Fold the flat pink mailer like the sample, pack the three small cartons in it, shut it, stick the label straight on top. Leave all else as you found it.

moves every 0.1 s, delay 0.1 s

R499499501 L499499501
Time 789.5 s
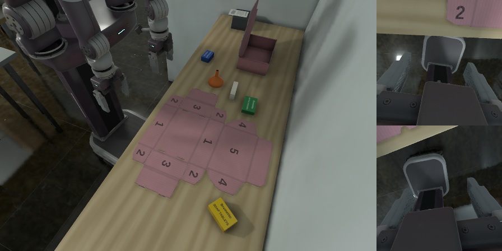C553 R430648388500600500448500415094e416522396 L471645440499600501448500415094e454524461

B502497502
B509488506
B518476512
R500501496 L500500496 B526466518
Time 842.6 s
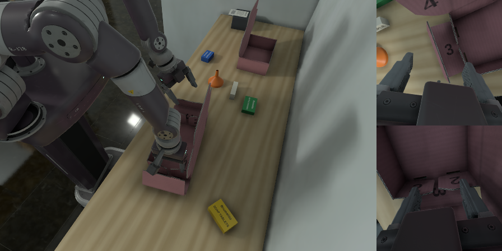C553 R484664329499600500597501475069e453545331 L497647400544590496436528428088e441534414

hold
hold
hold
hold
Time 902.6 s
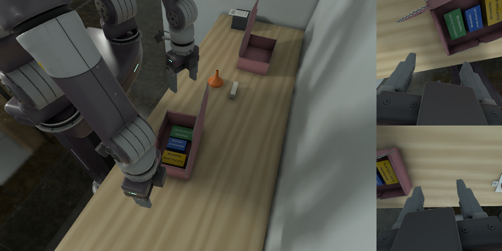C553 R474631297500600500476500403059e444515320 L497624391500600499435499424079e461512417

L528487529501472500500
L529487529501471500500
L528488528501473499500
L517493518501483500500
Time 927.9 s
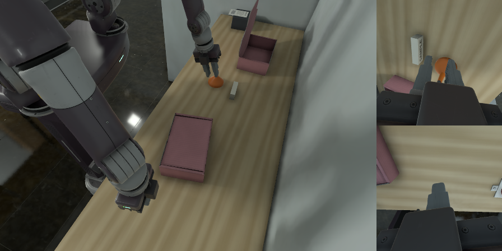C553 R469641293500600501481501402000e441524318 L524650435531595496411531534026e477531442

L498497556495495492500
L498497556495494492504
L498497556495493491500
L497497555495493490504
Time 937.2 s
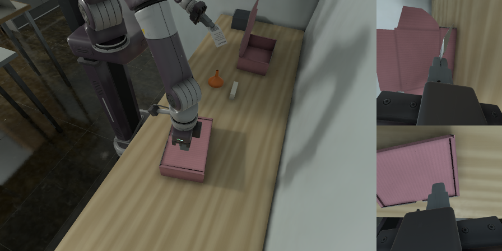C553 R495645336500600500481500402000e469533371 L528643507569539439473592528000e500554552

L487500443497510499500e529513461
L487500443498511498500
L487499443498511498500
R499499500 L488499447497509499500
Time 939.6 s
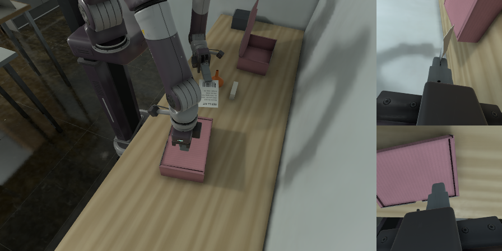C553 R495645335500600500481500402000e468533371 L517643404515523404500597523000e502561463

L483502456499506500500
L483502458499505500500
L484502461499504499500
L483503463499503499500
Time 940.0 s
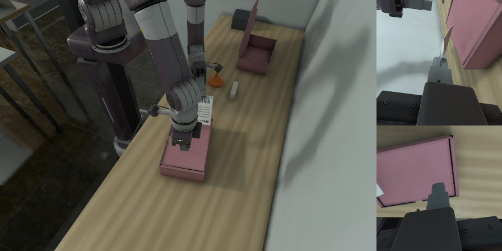C553 R495645335500600500481500402000e468533371 L510644385508521403502598521000e495565454

L483503465500502500500
L483503466500502500500
L484504467500502500500
L485504469
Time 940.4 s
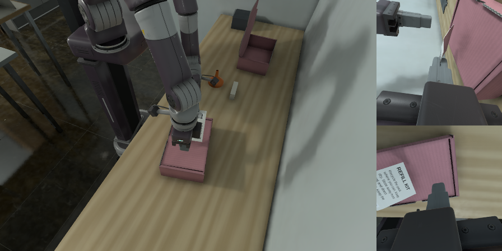C553 R495645335500600500481500402000e468533371 L503646369504520402503598521000e488570447

L490502481500501500500
hold
hold
hold
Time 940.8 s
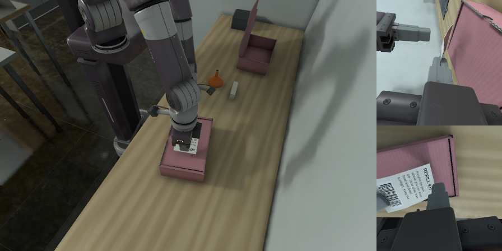C553 R495645335500600500481500402000e468533371 L500647362503520402503598520000e486572445

hold
hold
hold
L500499502
hold
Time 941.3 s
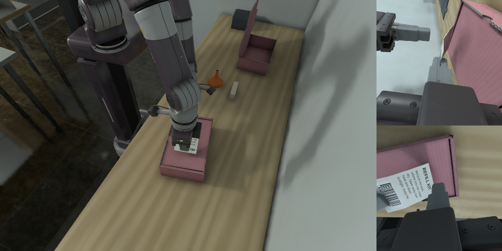C553 R495645335500600500481500402000e468533371 L500647362503521402503598521000e486572445

hold
hold
L501506506
R500500503 L503513510
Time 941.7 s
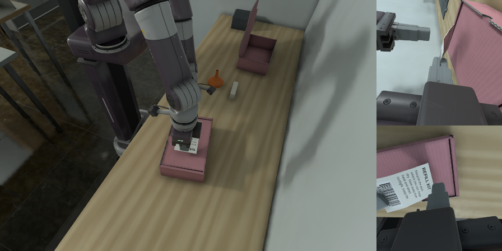C553 R495645335500600500481500402000e468533371 L501648363503521402503598521000e487573445

R503504512500501500500 L503516509
R506509521 L502515505
R506515527 L501514504
R505519526 L500514505
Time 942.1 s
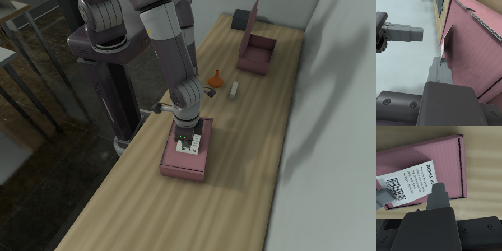C553 R497649343500600500480500402000e471534373 L502655366503520402503598521000e488579446

R504521521 L500512505
R502522515 L500510505
R501520508 L499505503
R500516503
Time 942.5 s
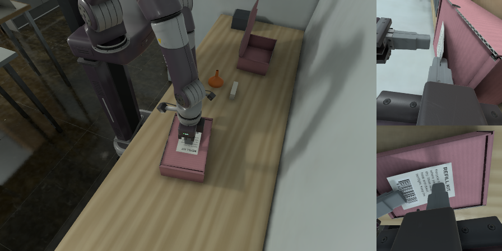C553 R498659349500600500481500402000e475540374 L502660367503520402503598520000e489583446

R499512501
R499509501
R499507501
R500505501 L500499501500500499513
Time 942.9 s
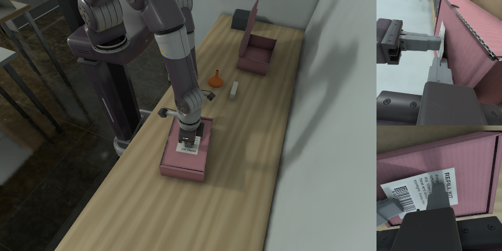C553 R498663349500600500481500402000e477543372 L502660367503520402503598521000e489583446

R499504501
L500498502
L500497502
L501497505
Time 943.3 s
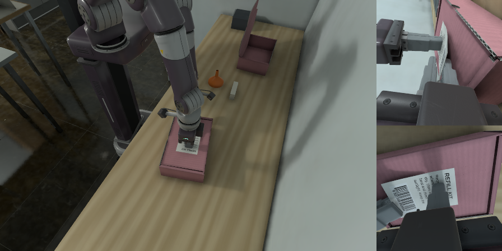C553 R498663349501600500481500402000e477543372 L502659367503521402504598521013e489583446

L503496513
R499503501 L505496523500500500505
R499497501e501503500 L507494533e515487509
R500489502500500501510 L507490539501501500513
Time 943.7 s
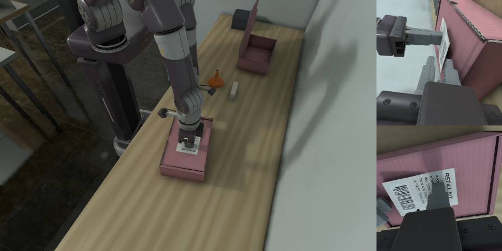C553 R498663349500600500480500402000e476543372 L504658377503521402504598521018e492579449

R501484506 L505485540505501500500
R501484513500500500518 L501481540509501499519
R502492522 L497477538514502499500
R504501527 L494475536519503499520
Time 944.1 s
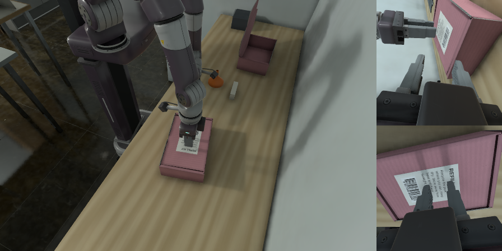C553 R499658354500600500480500402028e476538376 L504650393502534406505594534050e497562456

R504509521 L493475535521503498500
R502513511 L494477532520502498500
R500513504 L496485521513502499500
R499510501 L498494508505501500500
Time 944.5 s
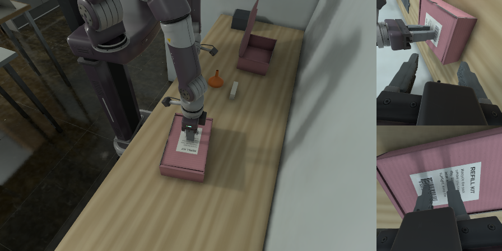C553 R500663359500600500481500402028e479542378 L502642406500557418508582557070e494541464

hold
R499505501
hold
hold
hold
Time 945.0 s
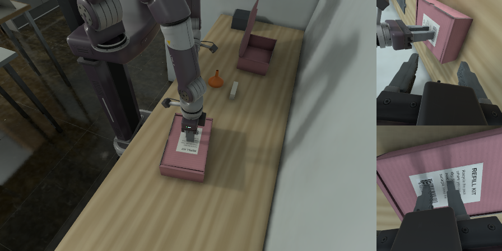C553 R500663359501600500480500402028e479542378 L502641406500557418508582557070e494540464

hold
L500499499
hold
hold
L501500500
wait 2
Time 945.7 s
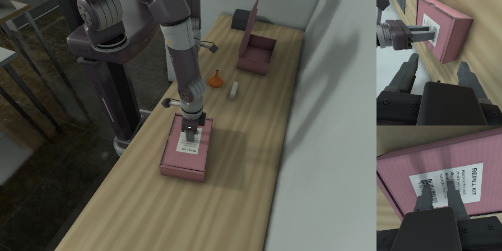C553 R500663359501600500480500402028e479542378 L502641406500557418508582557070e494540464

R499488501
R499470500500500500507
R496457493
R490457485500500500518
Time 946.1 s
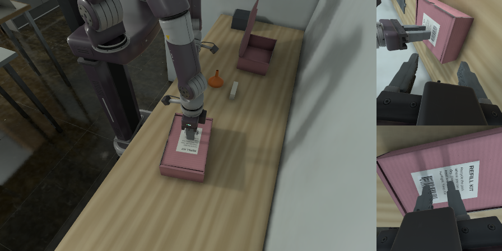C553 R500655359501600500480500402028e475534381 L503642405500558418508582557070e494540464

R485463471
R482470460500500501530
R480474454
R479475454500500501512
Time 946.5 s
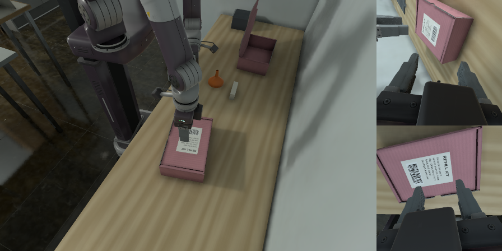C553 R494641345501600500480500402058e466527376 L502641405500557418508582557070e494540464

R478474454
R479475457
R486485473
L499499501
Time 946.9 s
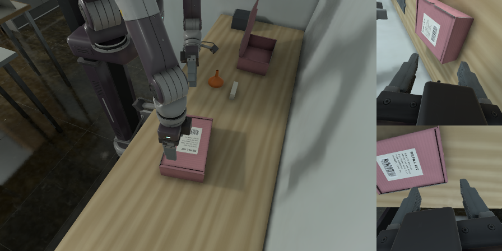C553 R486631327500600501480501402070e460527371 L502641405500558418508582557070e494540464

R499498499
hold
hold
hold
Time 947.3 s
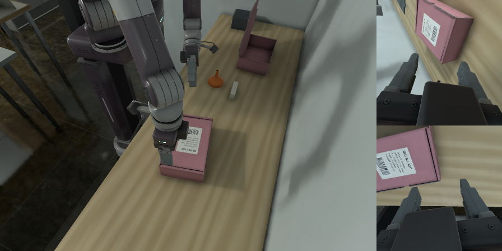C553 R486631325500600500480500402070e460527370 L502641405500558418508582557070e494540464

hold
hold
hold
hold
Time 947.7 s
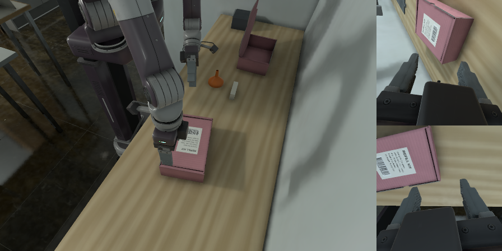C553 R486631325500600500480500402070e460527370 L502641405500558418508582557070e494540464

hold
hold
hold
hold
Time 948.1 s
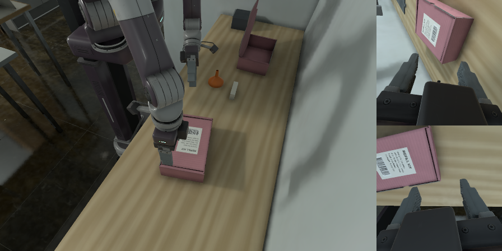C553 R486631325500600500480500402070e460527370 L502641405500558418508582557070e494540464

done
